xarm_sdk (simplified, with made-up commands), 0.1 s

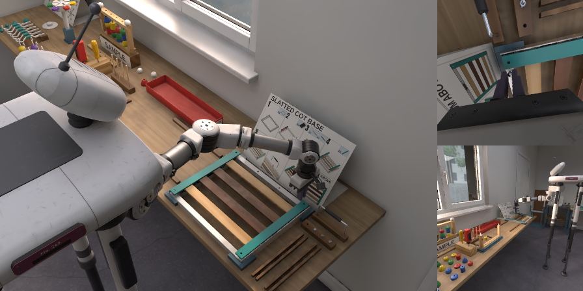R 850 -144 76, 1 -1 -100, -100 0 -1, 10. Base. Camera -87 -725 1310, 49 55 -68, 75 -66 0
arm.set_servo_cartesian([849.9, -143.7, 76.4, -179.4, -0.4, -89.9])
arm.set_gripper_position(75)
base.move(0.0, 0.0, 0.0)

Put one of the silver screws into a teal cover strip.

arm.set_servo_cartesian([849.2, -151.3, 73.4, -179.4, -0.4, -89.8])
arm.set_gripper_position(0)
